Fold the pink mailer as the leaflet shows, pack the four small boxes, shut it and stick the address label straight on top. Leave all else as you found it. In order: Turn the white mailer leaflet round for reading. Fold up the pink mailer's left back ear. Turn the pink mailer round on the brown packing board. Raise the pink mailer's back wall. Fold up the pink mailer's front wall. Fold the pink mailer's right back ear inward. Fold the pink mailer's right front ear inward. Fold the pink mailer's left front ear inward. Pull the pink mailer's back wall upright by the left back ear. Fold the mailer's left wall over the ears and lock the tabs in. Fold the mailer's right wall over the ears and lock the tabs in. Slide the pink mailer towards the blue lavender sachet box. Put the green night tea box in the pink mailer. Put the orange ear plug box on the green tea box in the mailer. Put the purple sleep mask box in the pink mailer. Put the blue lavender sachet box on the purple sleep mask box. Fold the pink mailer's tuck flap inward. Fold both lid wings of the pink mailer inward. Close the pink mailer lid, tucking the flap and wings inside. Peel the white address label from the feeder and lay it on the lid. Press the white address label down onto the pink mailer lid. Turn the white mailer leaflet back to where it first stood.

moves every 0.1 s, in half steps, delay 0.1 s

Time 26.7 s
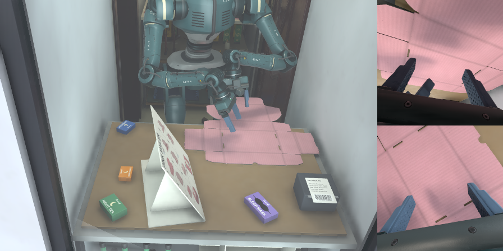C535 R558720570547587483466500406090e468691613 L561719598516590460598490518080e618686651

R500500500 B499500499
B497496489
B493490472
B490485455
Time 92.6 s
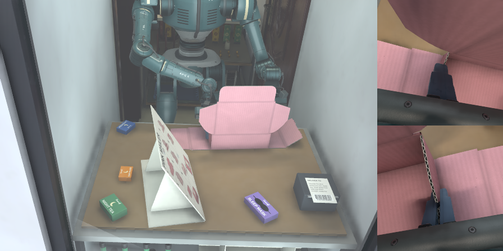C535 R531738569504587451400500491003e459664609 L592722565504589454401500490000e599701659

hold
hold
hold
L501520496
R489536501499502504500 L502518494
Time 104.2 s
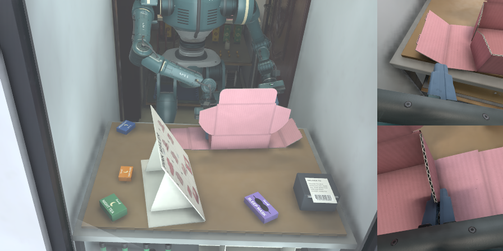C535 R531738568505588452400501490003e459664609 L607725606519557420402519491000e604698724

R494532500496500492500
R494530500496500486500
R494530500497500482500
R494528500497500482500 L501508496
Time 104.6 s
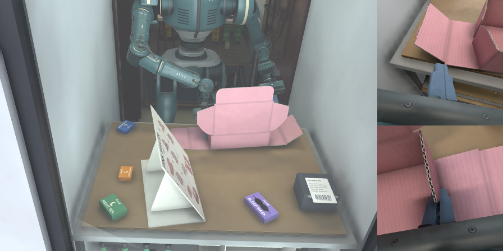C535 R530738568511587452401507490003e456664609 L607725606519558420402519491000e604698724

R494528500497500482500e473514506 L502538486
R494526498497500484500 L503566472
R494526498497500491500 L504552455
L505522445
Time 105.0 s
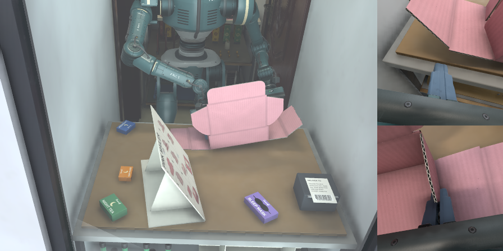C535 R530738568521586453402519490003e450665609 L607733602519558421402519491000e602700721

L507504439
L506498443
R494526498496500505500 L500478462501500504500
R496526499495500509500 L492460485499500508500
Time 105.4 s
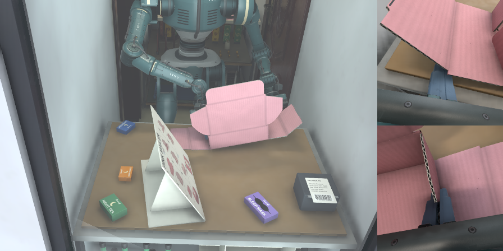C535 R530738568522586453402520490003e449665609 L608733590519558421402519491000e603704710

R496528499496500513500 L487462496498500512500
R496528499495502517500 L483476495498500514500
R496528499495502515500 L487490494499500510500
L491494495
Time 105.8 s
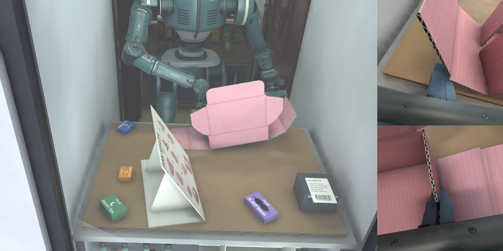C535 R530738568519586453402516489003e451665609 L606727590514559420401511490000e605704708

L495496496499502502500
hold
L495498496
L497498497
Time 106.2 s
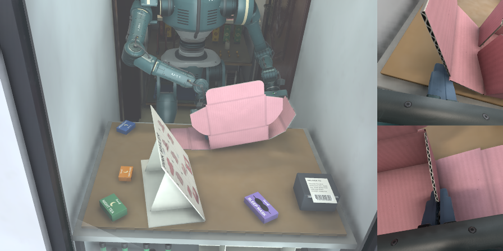C535 R530738568519586452402515488003e451664609 L606727590513559420401510491000e605703708

R496528499497504516500 L499496497
R496526499496504518500 L503494497
R496524499498504520500 L507492498
R496524499497506522500 L509490499
R496524499497504522500
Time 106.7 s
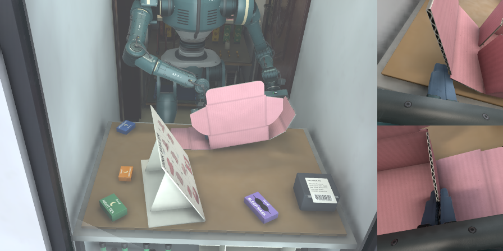C535 R530738568516586452401512488004e453664609 L606726590513559420401510491000e606703708

R496522499498504518500
hold
hold
L504522506
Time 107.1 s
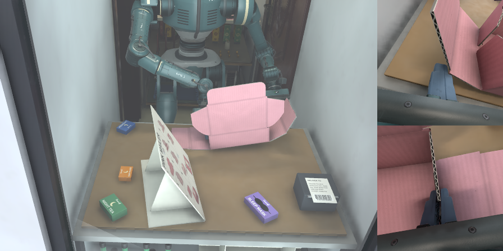C535 R531738568511586451401507489006e455664609 L607726590513559420401510491000e607703708

R496524499498502512500 L510544514
R496526499498502512500 L512550529
R492528499 L510532541
R492530499 L501498557506500502500
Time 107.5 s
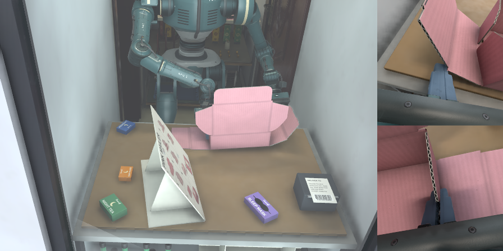C535 R531738568508587452400504491003e458664608 L609732593513558420401510491000e606702712

L493464563511500504500
L483444547522500505500
L476438524529500507500
R492530499497496503500 L473440506535500509500
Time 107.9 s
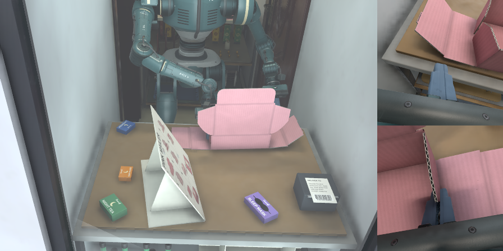C535 R531738568506587452400502492003e459664608 L607727605511565424401508492000e609697720

L473448493535500509500
L476466463535502509500
L478486430535502509500
L482498410533502508500
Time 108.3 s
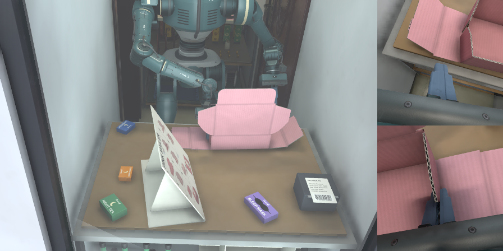C535 R531738568505587452400501492003e459664608 L602716603507581442400504494000e617697703

L482502410531502508500
L489502442
L495500475506500502500
hold
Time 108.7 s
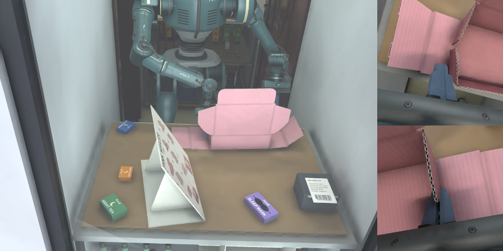C535 R531738568505587452400501492003e459664608 L599716587502591459400500495000e617697675

hold
L499502496500500500500
hold
R492530499497496503500 L499514496
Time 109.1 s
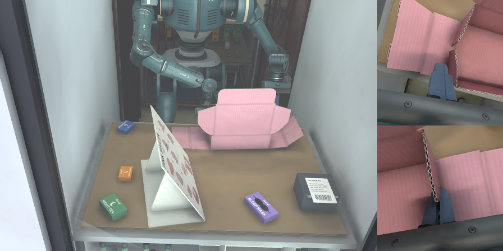C535 R531738568505587452400501492003e459664608 L599716587502591459400500495000e616697675

R494532500496496507500 L502538492
R496532501 L500556485
L496558480
L481542475500502500500
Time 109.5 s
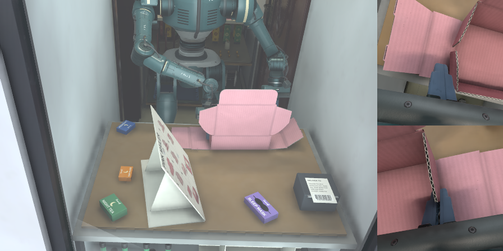C535 R531738568503588452400499492003e461664609 L599722586502591459400500494000e615698676

L465520470
L450506472
L442500479
L439500495
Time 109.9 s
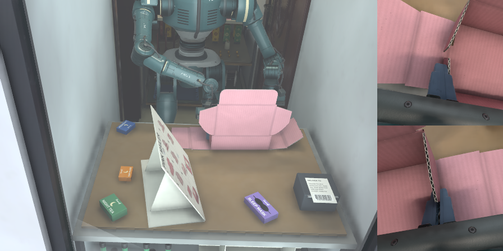C535 R531738568503588452400499492003e461664608 L593727581502591459400500495000e610700672

L440502510
L447504527
L458506541
L471504537
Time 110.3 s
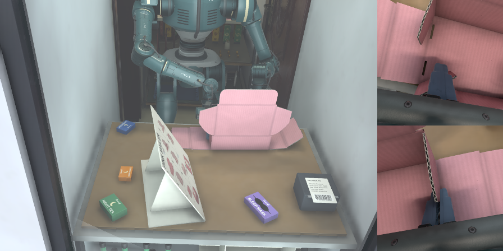C535 R531738568503588452400499491003e461664608 L581727583502591459400500495000e605702671

L488504519502500501500
hold
hold
L504468482
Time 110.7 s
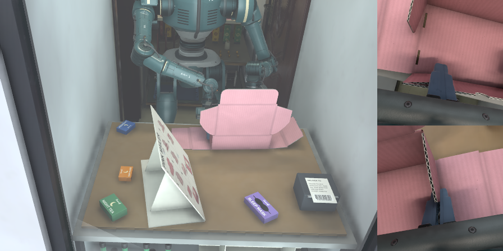C535 R532738568504587452400499490003e460664608 L577727588502591459400500495000e604704674

L513436464
L541442444498500499500
L565478435498498499500
L579498429
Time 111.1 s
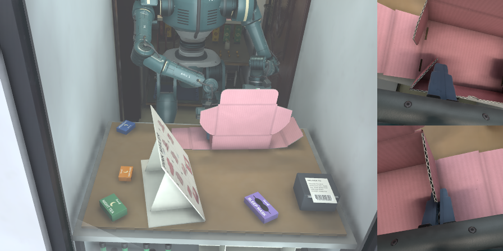C535 R532738568504587452400499490003e461664609 L580718582502591459400500495000e605701666

L580502427497498501500
L579506429
L571516436496500499500
L539544464
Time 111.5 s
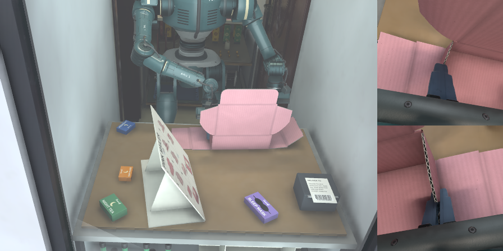C535 R532738568504587452400499490003e460664608 L597718568502591458400499494000e609695659

L503566497
L469552519
L449522522
L437504513
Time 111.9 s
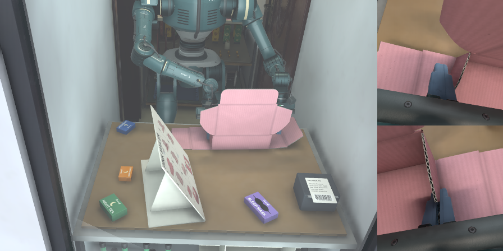C535 R532738568504587452400499490003e460664609 L599727565502590456400500494000e608697661

L436502503
L437504486
L442504471
L451504455
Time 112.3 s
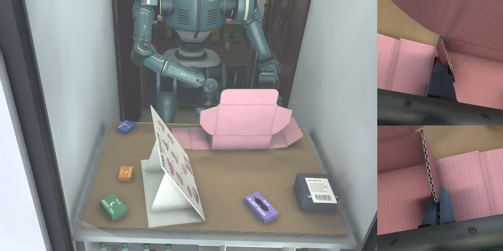C535 R532738568504587452400499490003e460664609 L587727566503590456400500494000e603699660

L464504449
L481504462
hold
L501500492
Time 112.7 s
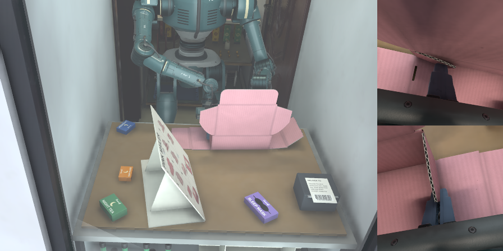C535 R532738568503587451400499491003e461664609 L579728559503590457400500494000e596698652

hold
L501494496
L505462512
L511434533494500498500
